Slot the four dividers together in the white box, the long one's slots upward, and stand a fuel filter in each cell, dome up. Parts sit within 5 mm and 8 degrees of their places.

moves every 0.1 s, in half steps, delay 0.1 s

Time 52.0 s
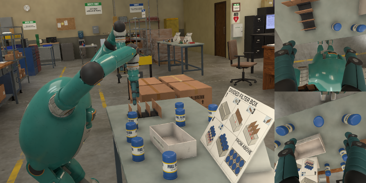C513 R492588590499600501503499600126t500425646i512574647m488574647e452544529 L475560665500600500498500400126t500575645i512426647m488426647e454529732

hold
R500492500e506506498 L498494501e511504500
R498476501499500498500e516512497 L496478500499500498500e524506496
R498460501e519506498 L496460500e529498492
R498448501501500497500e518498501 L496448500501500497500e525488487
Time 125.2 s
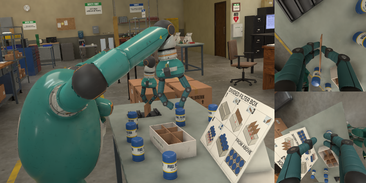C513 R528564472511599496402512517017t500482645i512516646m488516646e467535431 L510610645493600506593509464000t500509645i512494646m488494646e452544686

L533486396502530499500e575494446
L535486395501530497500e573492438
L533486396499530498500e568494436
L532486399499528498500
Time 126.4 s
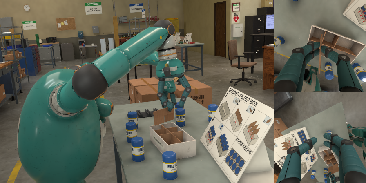C513 R528564472512599496402512517017t500482645i512516646m488516646e467535431 L534601575500600510548509413000t500509645i512494646m488494646e493543632

L533494396500528496500
L531504401498526496500
L527512412499522498500
L519520439499514498500
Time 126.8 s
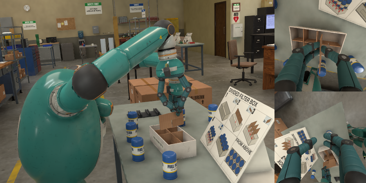C513 R528564472512599496402512517017t500482645i512516646m488516646e467535431 L540601556503599510532508406000t500509645i512494646m488494646e494544614

L512522468499506498500
L506518489499502498500
L501512497
L500506500
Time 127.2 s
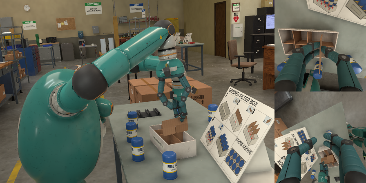C513 R528564473512599497402512517017t500482645i512516646m488516646e467535431 L542605550504599510528508404000t500509645i512494646m488494646e494548603

hold
hold
L503504503502502499500
L506508504503504497500
L505512502
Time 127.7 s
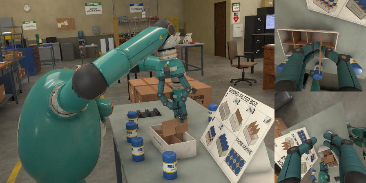C513 R528564472512599497402512517017t500482645i512516646m488516646e467535431 L542606550505599510527509404000t500509645i512494646m488494646e494548603

L501512502
L500516500
L500518500
L497518499501500502500
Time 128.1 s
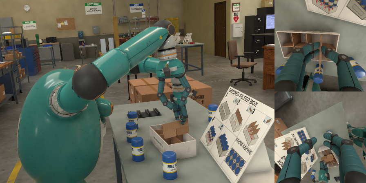C513 R528564472512599497402512517017t500482645i512516646m488516646e467535431 L543609550506599511526509404000t500509645i512494646m488494646e494550604

L497516499
L502524499498500505500
L504536500496500511500
L505546502498500510500
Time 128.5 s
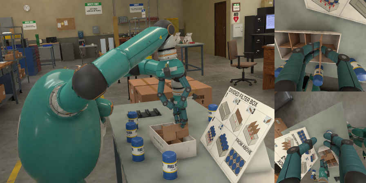C513 R528564472512599497402512517017t500482645i512516646m488516646e467535431 L543614550503599510526509404000t500509645i512494646m488494646e495554602

L503546501498500505500
L502548499
L500546500500500500500
L500538500
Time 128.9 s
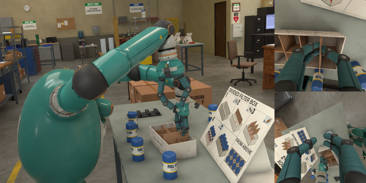C513 R528564472512599497402512517017t500482645i512516646m488516646e467535431 L543623550499600509526509404000t500509645i512494646m488494646e495558601

L500528500t500490496i500508497m500508497
L500514500t500497499i500503499m500503499
L500506500t500501500i500499500m500499500
Lt500502500i500498500m500498500
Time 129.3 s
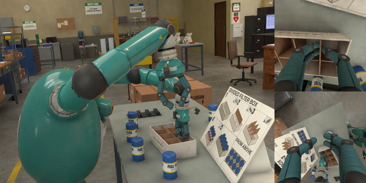C513 R528564472512599497402512517017t500482645i512516646m488516646e467535431 L544628550499600509526509404000t500509645i512493646m488494646e495561601

Lt500503500i500497500m500497500
Lt500504500i500496500m500496500
Lt500507500i500492500m500492500
Lt500505500
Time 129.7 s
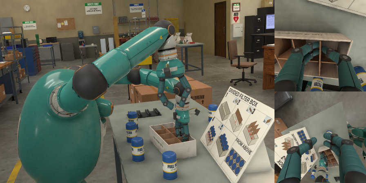C513 R528564472511599497402512517017t500482645i512516646m488516646e467535431 L544629550499600509526509404006t500513645i512490646m488490646e495562601

hold
Lm500497500
hold
hold
L500480500
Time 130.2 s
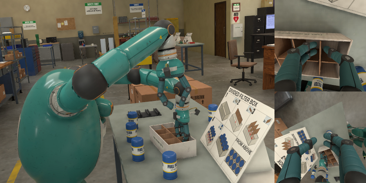C513 R528564472512599497402512517017t500482645i512516646m488516646e467535431 L544629550499600509526509404016t500517645i512484646m488484646e495562601

L500458500
L501434506
L501420517498500501500t500505500i500495500m500495500
L506414539t500514500i500487500m500487500
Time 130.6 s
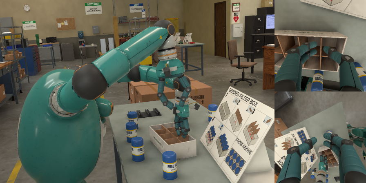C513 R528564472512599497402512517017t500482645i512516646m488516646e467535431 L543621551499600509525509404016t500517645i512484646m488484646e495557602

L507424562498498501500t500521500i500479500m500479500
L509442581496498500500t500523500i500477500m500477500
L512462593
L513480601498500501500
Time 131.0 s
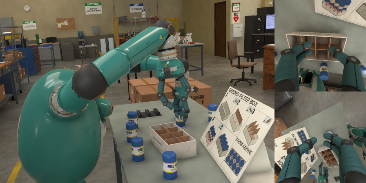C513 R528564472512599497402512517017t500482645i512516646m488516646e467535431 L545605563500600507527506404053t500536645i512466647m488466647e495548615

L512490604498498501500t500503500
L512498604498498501500
L513502606498498501500
L513504606497500499500
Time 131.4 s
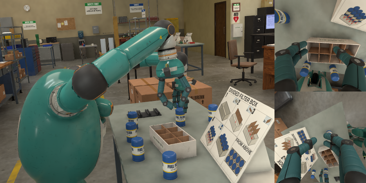C513 R528564472512599497402512517017t500482645i512516646m488516646e467535431 L548602585500600505527505404070t500544645i512457646m488457646e493547633

L514506603497500499500
L514506603496498502500
L512508604
L512512604497498499500
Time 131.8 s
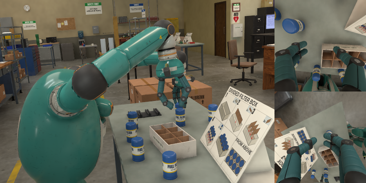C513 R528564472512599497402512517017t500482645i512516646m488516646e467535431 L551603610499600502528502404070t500545645i512457646m488457646e488549651

L514516603e476504545
L511524591497500499500
L509528572
L506530543
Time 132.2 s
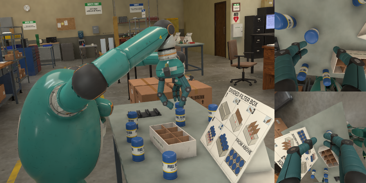C513 R528564473512599497402512517017t500482645i512516646m488516646e467535431 L553607631500600500529500404070t500545645i512457646m488457646e483551659

L504524520
L501516506
L500510500
hold
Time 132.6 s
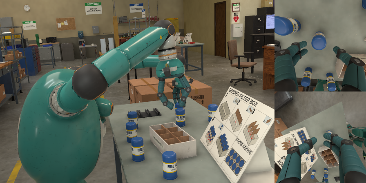C513 R528564472512599497402512517017t500482645i512516646m488516646e467535431 L554612635500600500528500404070t500545645i512457646m488457646e483553660

hold
L500500500
hold
L498502501
L497512503
L496524506t500495500i500504500m500504500
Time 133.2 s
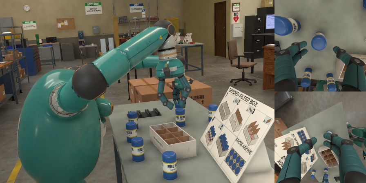C513 R528564472512599497402512517017t500482645i512516646m488516646e467535431 L553613635500600500528500404070t500545645i512457646m488457646e483553660

L496532506i500505500m500505500
L498536505t500495500i500505500m500505500
L499534503t500495500i500505500m500505500
L500528500t500495500i500505500m500505500
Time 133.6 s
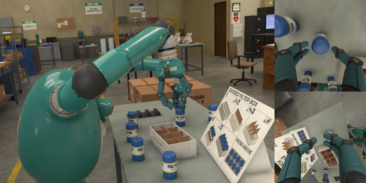C513 R528564472512599497402512517017t500482645i512516646m488516646e467535431 L553620637500600500529500404061t500540645i512461646m488461646e482556661

L499516498t500495500i500505500m500505500
Lt500495500i500505500m500505500
Lt500495500i500505500m500505500
Lt500501500i500505500m500505500
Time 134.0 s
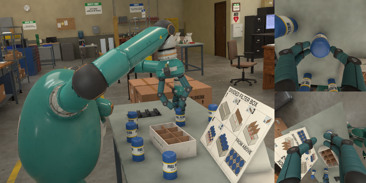C513 R528564472512599497402512517017t500482645i512516646m488516646e467535431 L553622636500600500528500404051t500535645i512467647m488467646e483558662

Li500501500m500501500
Lt500493499i500504499m500503499
Lt500485497i500507498m500507498
Lt500480496i500511498m500511498
L500496500t500483496i500512498m500512498
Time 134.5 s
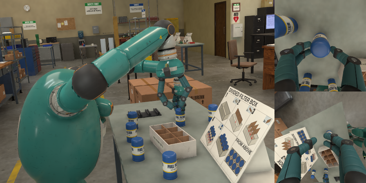C513 R528564472512599497402512517017t500482645i512516646m488516646e467535431 L553622636500600500529500404047t500533645i512468646m488469646e483558662

L500478500500498500500t500483496i500513498m500513498
L499454494500496500500i500514497m500514497
L494432472500490500500
L486422447500486500500
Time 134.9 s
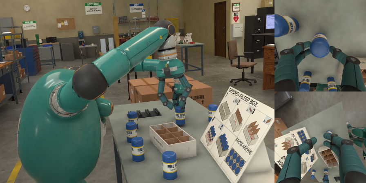C513 R528564473512599497402512517017t500482645i512516646m488516646e467535431 L553618636500600500530500405046t500532645i512468647m488468647e482556661

L481428425500486500500
L476442410498486501500
L474458400499484503500
L474466396501484502500
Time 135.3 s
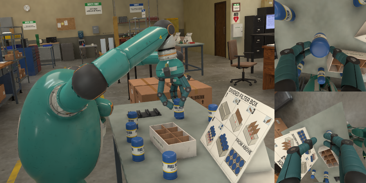C513 R528564472511599497402512517017t500482645i512516646m488516646e467535431 L548602618500600500541500409046t500532645i512468647m488469646e485547656

L474474396500486500500
L474476396500486500500
L472480395498484501500
L472486395498484501500
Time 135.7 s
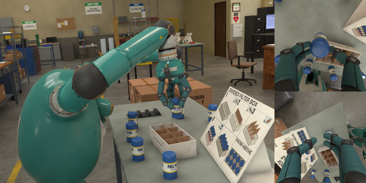C513 R528564472511599497402512517017t500482645i512516646m488516646e467535431 L544597598500600500550500413046t500532645i512468647m488469646e488544648

L475496402500488500500e516486441
L479506416500490500500
L486514443
L492520471
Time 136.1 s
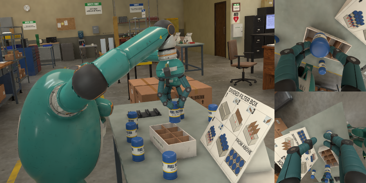C513 R528564472512599497402512517017t500482645i512516646m488516646e467535431 L538596577500600500558500419046t500532645i512468647m488469646e491542636

L498516490
L499508498
L500502500
hold
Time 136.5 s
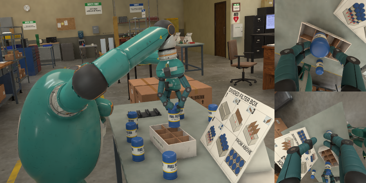C513 R528564473511599497402512517017t500482645i512516646m488516646e467535431 L537599573500600500559500419046t500532645i512468647m488469646e492543633

hold
L500512500
L499524498
L497532499
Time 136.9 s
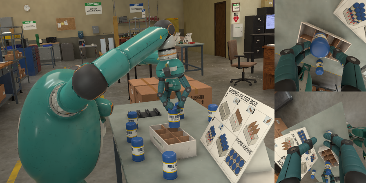C513 R528564472512599497402512517017t500482645i512516646m488516646e467535431 L537600573500600500559500419046t500532645i512468647m488469646e492544633

L499532498
L499542498
L500552500
L500556500500498500500
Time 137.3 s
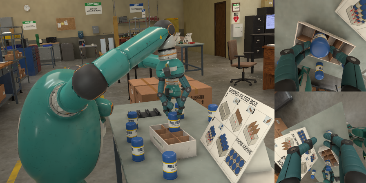C513 R528564472512599497402512517017t500482645i512516646m488516646e467535431 L537609573500600500559500419046t500532645i512468647m488469646e493548634

L500552500
L500538500
L498526501t500488497i500510498m500510498
L500512500t500496499i500504499m500503499
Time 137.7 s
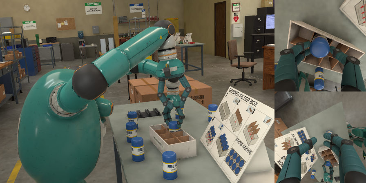C513 R528564472511599497402512517017t500482645i512516646m488516646e467535431 L537620573500600500560500420046t500532645i512468647m488469646e494554634

Lt500501500i500499500m500499500
Lt500502500i500498500m500498500
Lt500503500i500497500m500497500
Lt500504500i500496500m500496500
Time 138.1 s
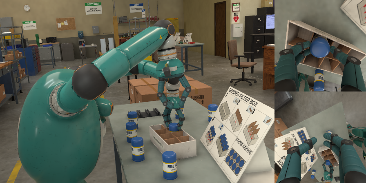C513 R528564472512599497402512517017t500482645i512516646m488516646e467535431 L537621573500600500560500420051t500535645i512467647m488467646e494555634

Lt500508500i500492500m500492500
hold
hold
hold
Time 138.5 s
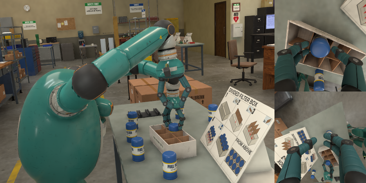C513 R528564472511599497402512517017t500482645i512516646m488516646e467535431 L537621573500600500560500420063t500541645i512461647m488461647e494555634

hold
hold
L500480500
L500458500
L501432506
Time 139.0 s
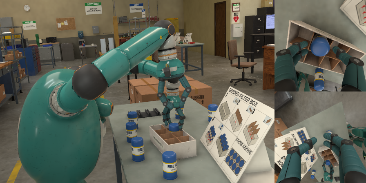C513 R528564472511599497402512517017t500482645i512516646m488516646e467535431 L537618573500600500560500420067t500543645i512459647m488459646e494554634

L503418516t500502500i500498500m500498500
L509412535
L513420555i500498500m500498500
L517436575
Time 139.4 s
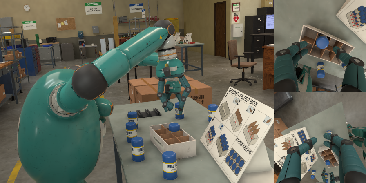C513 R528564472512599497402512517017t500482645i512516646m488516646e467535431 L538601578500600500560500420069t500544645i512458647m488458646e492545636

L518452588
L521470598
L524488601
L525502603
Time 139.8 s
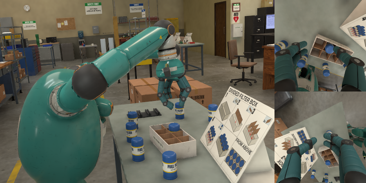C513 R528564472512599497402512517017t500482645i512516646m488516646e467535431 L542592598500600499560500420070t500544645i512457647m488457646e488541647

L522510602
L522518602502498499500
L522522602
L524526601
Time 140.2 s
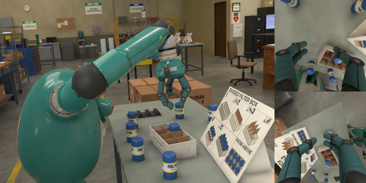C513 R528564472512599497402512517017t500482645i512516646m488516646e467535431 L548595623500600500560500420070t500544645i512457647m488457646e482544658

L523528599e487512525
L522532597e489512520
L522532597
L523534599
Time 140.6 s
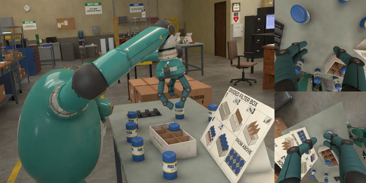C513 R528564472512599497402512517017t500482645i512516646m488516646e467535431 L552601642500600500560500420070t500544645i512457647m488457646e480547662

L522534595
L520534585
L517530573
L511526550502498499500
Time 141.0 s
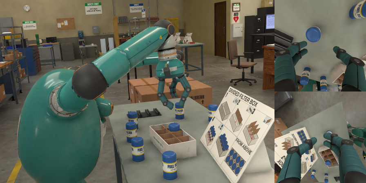C513 R528564472512599497402512517017t500482645i512516646m488516646e467535431 L556609663499600500560500420070t500544645i512457647m488457646e482553662

L507520525
L504514509
L502508504
hold
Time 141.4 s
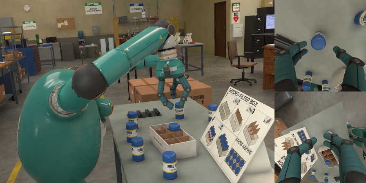C513 R528564472512599497402512517017t500482645i512516646m488516646e467535431 L557612667500600500561500421070t500544645i512457647m488457646e483555661

hold
hold
L496510502
L493522505t500496500i500504500m500504500
L494532507t500495500i500505500m500505500
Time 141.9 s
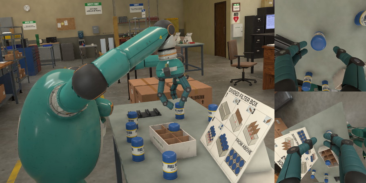C513 R528564472512599497402512517017t500482645i512516646m488516646e467535431 L557613667500600500561500421070t500544645i512457647m488457646e482555661

L496536506497500499500t500495500i500505500m500505500
L498534501t500495500i500505500m500505500
L500526500t500495500i500505500m500505500
L499516498t500495500i500505500m500505500
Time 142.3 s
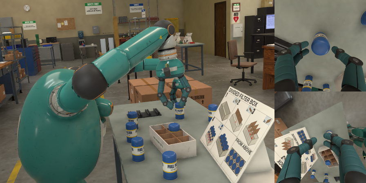C513 R528564473511599497402512517017t500482645i512516646m488516646e467535431 L556620668500600499561499421060t500539645i512462647m488462646e481559663

L500506500t500495500i500505500m500505500
Lt500495500i500505500m500505500
Lt500501500i500505500m500505500
Lt500501500i500501500m500505500
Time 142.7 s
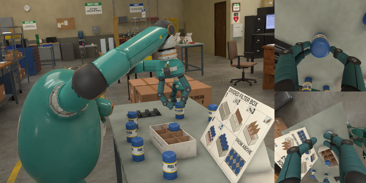C513 R528564472512599497402512517017t500482645i512516646m488516646e467535431 L556622668500600499561499421050t500535646i512468647m488468647e481560663

Lt500494499i500504499m500504499
Lt500485497i500508498m500507498
Lt500480495i500512497m500510497
L500496500m500511498
L499478498i500513497m500513497
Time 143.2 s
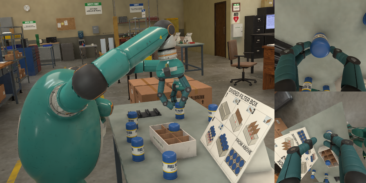C513 R528564472511599497402512517017t500482645i512516646m488516646e467535431 L556622668500600499561499421046t500532645i512469646m488469646e481560663

L497454493500498500500t500483496i500514497
L489432470500494500500
L481424445500490500500
L473430422500490500500
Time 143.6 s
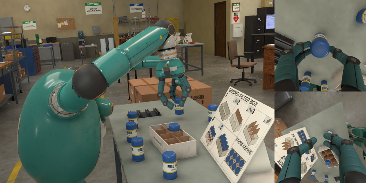C513 R528564473512599497402512517017t500482645i512516646m488516646e467535431 L554610661501600499564499423046t500532645i512469646m488469646e479553666

L467450410501490502500
L463464400501490502500
L462474397500490500500
L463478394498490501500
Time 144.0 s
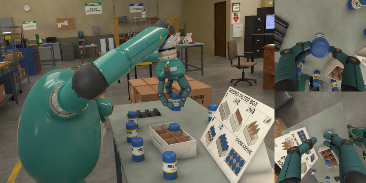C513 R528564472511599497402512517017t500482645i512516646m488516646e467535431 L548602643500600500569500428046t500532645i512469646m488469646e477548667

L464482396499488503500
L463484394499488503500e512478477
L463484394500490500500
L462484397500490500500
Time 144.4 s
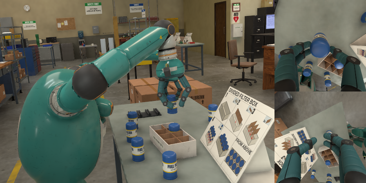C513 R528565472511599497402512517017t500482645i512516646m488516646e468535431 L539598618500600501575500434046t500532645i512469646m488469646e479543663

L463482394498490501500
L464484396498490501500
L463484394500490500500
L463484394501490502500
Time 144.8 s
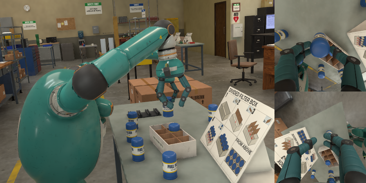C513 R528564473512599497402512517017t500482645i512516646m488516646e467535431 L532595598501600500579500439046t500532645i512469646m488469646e483540656

L464484396499490503500
L464488402498490501500
L469492413500492500500
L477498438500496500500
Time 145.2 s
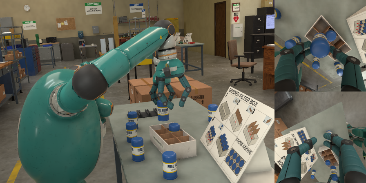C513 R528564472511599497402512517017t500482645i512516646m488516646e468535431 L524592574500600501584500446046t500532645i512469646m488469646e489536640

L486504463
L495508483
L498506494
hold
